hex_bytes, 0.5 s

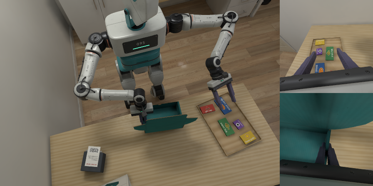R -55 1102 307, 5 94 -34, -99 0 -13, 9. L 435 993 386, 37 61 -69, -88 0 -47, 80. Base. Camera 1174, -7 90 43, 100 7 0

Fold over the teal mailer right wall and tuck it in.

7FE806802800800800FF18027FF7FC8008008005FCA698087FF
